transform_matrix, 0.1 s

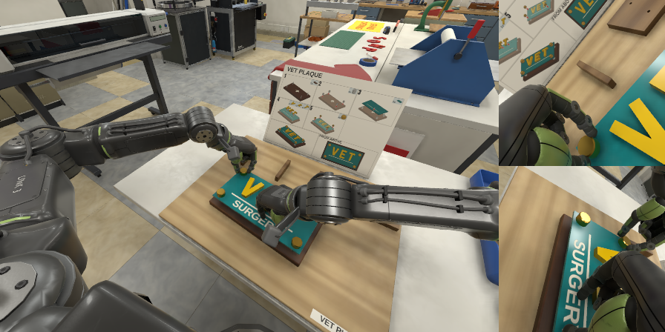R 359 95 72, 1 0 -100, 49 87 1, 18, tips 15 24 125, 15 70 126, 6 44 74, -10 40 66, -21 39 60. L 496 229 77, 0 1 -100, -87 49 0, 5, tips 4 -32 125, 26 -58 125, 7 -45 70, -10 -41 62, -22 -40 56. Base. Camera 94 33 529, 65 29 -70, 40 -92 0
right matrix: -0.873 0.488 0.012 0.359 0.488 0.873 0.001 0.095 -0.010 0.007 -1.000 0.072; gripper: 0.018; thumb: 0.015 0.024 0.125; index: 0.015 0.070 0.126; middle: 0.006 0.044 0.074; ring: -0.010 0.040 0.066; little: -0.021 0.039 0.060
left matrix: -0.489 -0.872 0.000 0.496 -0.872 0.489 0.007 0.229 -0.006 0.004 -1.000 0.077; gripper: 0.005; thumb: 0.004 -0.032 0.125; index: 0.026 -0.058 0.125; middle: 0.007 -0.045 0.070; ring: -0.010 -0.041 0.062; little: -0.022 -0.040 0.056
base: 0.000 0.000 0.000

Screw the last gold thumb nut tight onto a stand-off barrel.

right matrix: -0.871 0.491 0.009 0.359 0.491 0.871 -0.002 0.094 -0.009 0.003 -1.000 0.057; gripper: 0.016; thumb: 0.017 0.028 0.125; index: 0.015 0.073 0.126; middle: 0.006 0.044 0.075; ring: -0.010 0.040 0.067
left matrix: -0.490 -0.872 -0.001 0.497 -0.872 0.490 0.006 0.229 -0.005 0.004 -1.000 0.077; gripper: 0.002; thumb: 0.001 -0.033 0.125; index: 0.030 -0.059 0.125; middle: 0.007 -0.045 0.069; ring: -0.010 -0.041 0.061
base: 0.000 0.000 -0.001
